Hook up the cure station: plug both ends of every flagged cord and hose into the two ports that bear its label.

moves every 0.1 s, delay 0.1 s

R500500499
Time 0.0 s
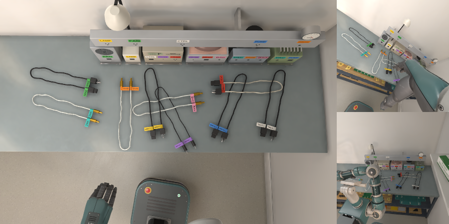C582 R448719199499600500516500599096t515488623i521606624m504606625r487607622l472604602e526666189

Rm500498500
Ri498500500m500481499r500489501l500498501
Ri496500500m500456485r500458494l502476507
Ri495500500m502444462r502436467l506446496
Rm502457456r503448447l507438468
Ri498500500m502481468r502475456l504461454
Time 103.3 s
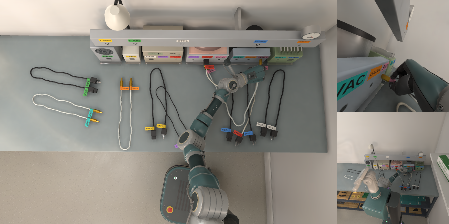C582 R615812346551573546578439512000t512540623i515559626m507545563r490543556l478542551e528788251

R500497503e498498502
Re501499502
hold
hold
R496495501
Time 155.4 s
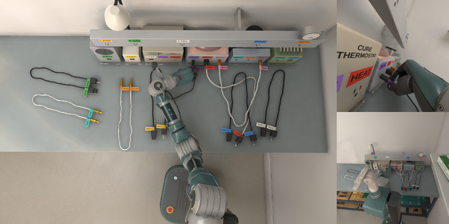C582 R532812343549573547578439514000t515536625i516559626m506544574r490540566l479539559e526794241

Rt504530486i507467483m500500497
R500500500i506469484m500500497r500500497l501500497
R500500503m500500497r500500497l501501498
R499499506m500500497l501501498
R498499509m500500497r500500497l500500498
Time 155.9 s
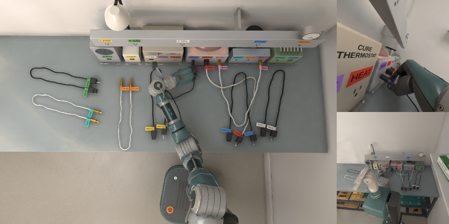C582 R532812343550573547578439513000t516537624i516556626m506544570r490540561l479540555e525793242

R498500511500499500500m500500497r500500497l500500498
R498500512
R497501513t505529486m500500497r500501498l500501498
R496503512
R496503513
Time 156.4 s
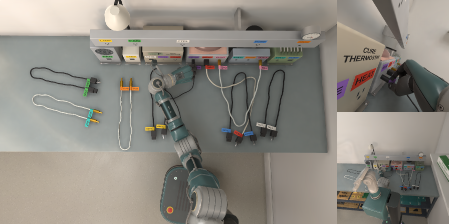C582 R532812345550573546578439513000t513539624i516557626m506544566r491540558l479540553e524792244

R496503513i507467483m500501498r499501499l500501499
R495504513
R494504513
R495504512m500500499r500501499
R499501508
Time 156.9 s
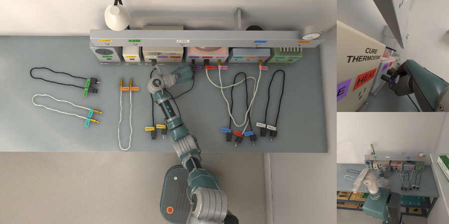C582 R531812345551573546578438512000t512540623i515559626m507545563r490542557l478542551e523791246

R502498504
R502498503
hold
hold
R500499500
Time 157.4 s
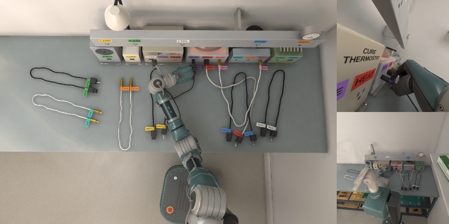C582 R532811345550573546578439513000t513540623i516558626m507545563r490542556l478542551e524792244

R500499497
R500499498
R500499500t503521491i505475489
R500499501t501507497i502491497
Rt500499500i500501500
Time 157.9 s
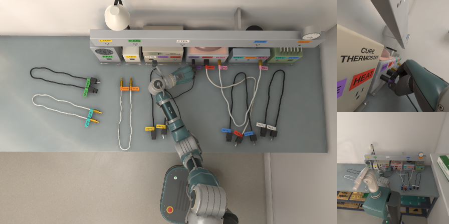C582 R532811345550573547578439514000t514539623i516558626m507545563r490542556l478542551e525793243

Rt500499500i500501500
Rt500499500i500502500
Rt500498500i500502500
Rt500494500i499505499m500500502r500499501l500499501
Rt501491501i499508499r500497503l500500503
Ri499507499m500499507r500499506l500498505
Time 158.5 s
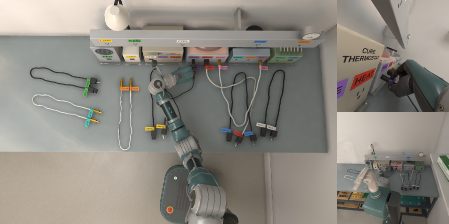C582 R532812345549573547578439514003t514535624i515562626m507545563r490542556l478542551e525793243

Ri500503500m500499504r500499505l500499503
R500497497t500497500m500499507l501497504
R496490490501499503500t500496500i500501500m500500505r500500502l501499503
R491482483503497506500i500501500m500500505r500500502l501499503e505507487
R492480477505495509500r500500502
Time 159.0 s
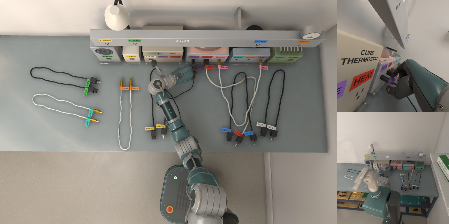C582 R531810344548574548579440514014t514527624i515569626m507543571r490540563l479539557e525794241

R495482476506492512500r500500502l500500501
R499484478505489512500r500500502
R501485480503485508500
R503487482501483505500
R503489484500482503500
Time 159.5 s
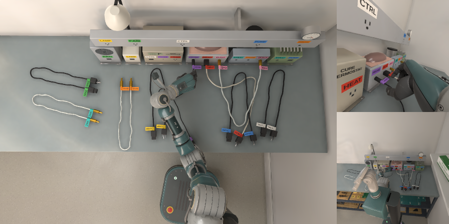C582 R527801333524576560585454525017t514525624i515570626m507543574r490540566l479539559e533800227

R503490486500482503500
R504491486499482503500e535501482
R504492485499482502500
R503493486499481502500
R503494486499481502500
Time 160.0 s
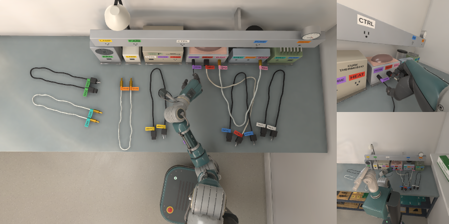C582 R528796325499578563574459553017t514525624i515570626m507543574r490540566l479539559e550802215

R503494486499482502500
R503494486498482502500
R502494487498481502500e544484492
R502494487498481502500e545480493
R502495487498482502500e544476494
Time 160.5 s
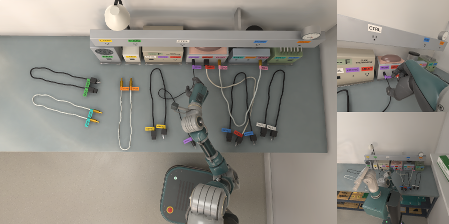C582 R528793318475579556553463576017t514525624i515570626m507543574r490540566l479539559e571797208

R501495487498482501500e543473495
R501496487498481501500
R501496487497481501500
R501496487497481501500
R500497488497481501500
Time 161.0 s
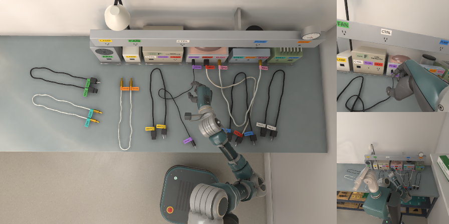C582 R529791311457581540524468591017t514525624i515570626m507543574r490540566l479539559e594781205

R500498488497482501500
R500498488498482500500e532452509
R500498487498481500500e526453511
R500499488497481500500e515469507
R500498488497482500500e505487503
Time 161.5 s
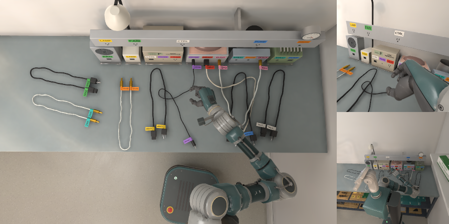C582 R529790304446582519492472596017t514525624i515570626m507543574r490540566l479539559e612757208

R499499488497482500500e501497502
R499500488497481499500e500499505
R498500488498481499500e497504507
R497500487498481499500e494512507
R497501487497481499500e491517508
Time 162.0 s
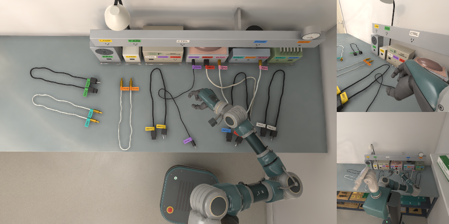C582 R529790297444583496460477589017t514525624i515570626m507543574r490540566l479539559e613754210

R497501488498481499500e489518510
R497502488498481498500e488518512
R498503487498481498500e488517513
R498503487498482498500e488515515
R498503487498482498500e488513516
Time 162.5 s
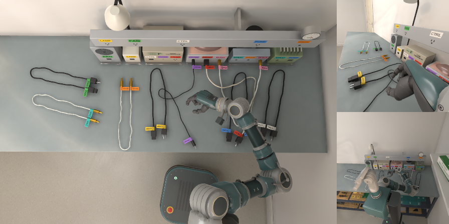C582 R529791290451583474431482570017t514525624i515570626m507543574r490540566l479539559e608763214

R498504488498481497500e488512517
R497505488499481497500e487512518
R496506487499482497500e487511517
R497506487498482497500e491504518
R497506486498481497500
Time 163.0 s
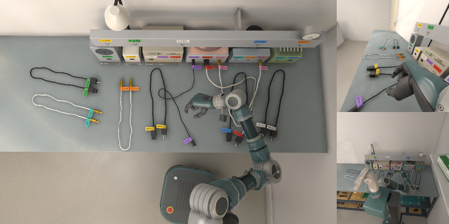C582 R529793283467584458411486543017t514525624i515570626m507543574r490540566l479539559e601770222

R497507487499481497500
R497508487500482497500
R497509486500482498500
R496509486500482497500
R496510486500482497500
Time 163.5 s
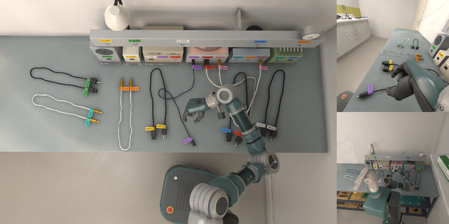C582 R529797276487585448401491510017t514525624i515570626m507543574r490540566l479539559e599768230

R496511486500482497500
R496513486500481497500
R497515485500481497500
R497516486501483497500
R497514488501486498500
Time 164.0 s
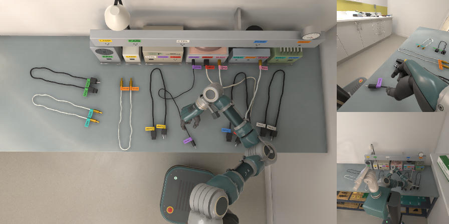C582 R528805268512585448404497473017t514525624i515570626m507543574r490540566l479539559e596767240

R498512490501489499500
R498507494501494499500
hold
R499499499500500500500
hold
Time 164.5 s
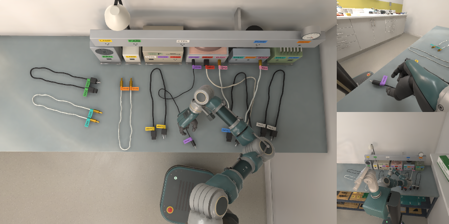C582 R528809265521585452408500460017t514525624i515570626m507543574r490540566l479539559e594767241

R500501498
R503505491499500502500
R507511483498500504500
R511517476497500505500
R512521474497500504500
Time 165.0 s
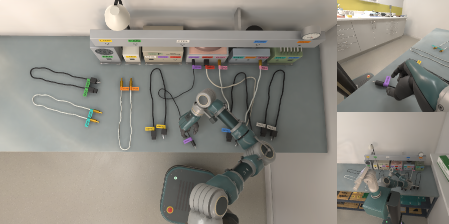C582 R530812260517585450408495460017t514525624i515570626m507543574r490540566l479539559e596768238

R508521481498500503500
R504518490
R500511496
R499505498t499499500
hold
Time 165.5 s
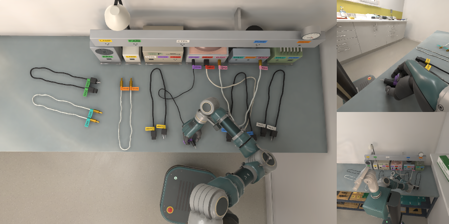C582 R533820253514584448409491460015t518526624i515570626m507543574r490540566l479539559e598771229

Rt496497501
Rt495496501
Rt494496501
Rt495499501i500496500
Rt496502501i500494500
Rt496503501i500494500
Rt496504500i500494500
R499504498t496505500i501494500
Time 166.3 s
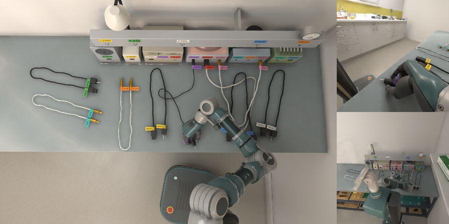C582 R533820253515584448409491460011t519528625i515565626m507543574r490540566l479539559e598771229

Rt496505500i501494500
Rt496505500i501493500
Rt496505498i501493498
Rt497516494i503481492m500500498r500501498l500501499
Rt499527488i506471485m500500497r500500497l501500497
